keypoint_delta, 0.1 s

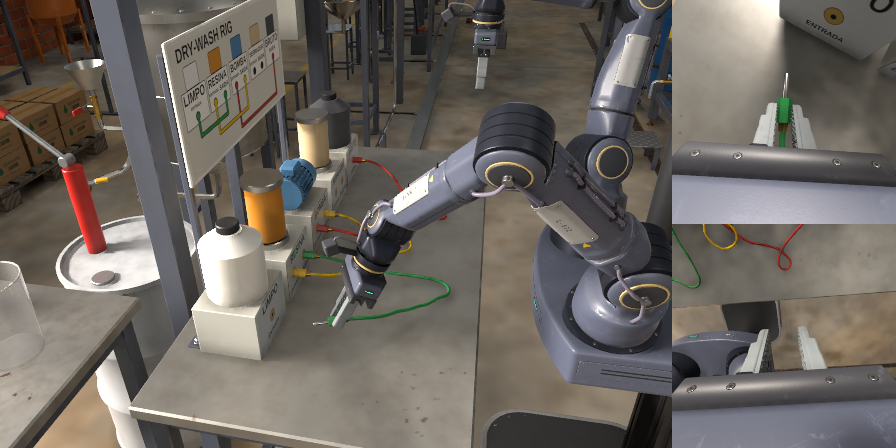R 314 408 1299, -2 100 0, 23 1 97, 32. L -29 714 848, -46 88 -7, -15 0 99, 16. Base. Camera 1623, -2 51 86, 100 5 0

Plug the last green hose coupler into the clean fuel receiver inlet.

R500500500 L482500495503499501492499533 B500500500
